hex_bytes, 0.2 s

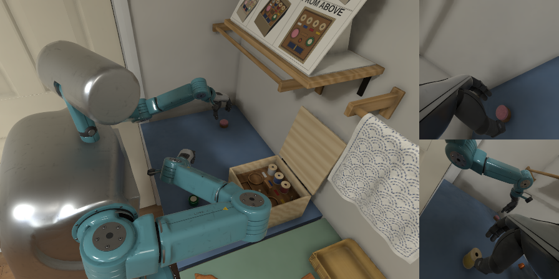R -77 735 655, 7 96 27, 25 -28 93, 51, tips 15 14 124, 21 79 125, 4 80 125. L 71 699 975, 10 99 10, -71 14 -69, 61, tips 15 -9 124, 21 -85 125, 4 -85 125. Base. Camera 807, 1 67 75, 100 -2 0

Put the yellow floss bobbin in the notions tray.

8137BC8E78007FE7F77918008008008008008008008008008008008008008008005AF800800800800800800800800800800800800
